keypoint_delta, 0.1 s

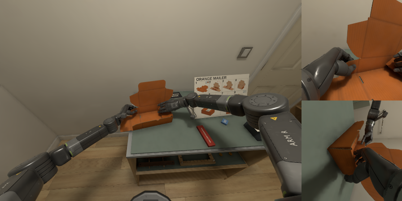R 117 541 536, -22 75 62, -94 0 -33, 70, tips 15 10 125, 21 108 123, 4 81 125, -12 74 122, -28 106 101. L -113 543 525, 68 58 45, 26 38 -89, 0, tips 19 -44 122, 22 -56 126, 4 -51 125, -12 -47 122, -27 -47 108. Base. Head 0 38. Camera 1397, 0 65 76, 100 0 0

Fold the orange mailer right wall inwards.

R502508501494498501503498504t500503500i500500500m500502500r500495500l500501500 L500504500500501499500501499t494472484i497528486m501507496r501503498 B500500500 E500500
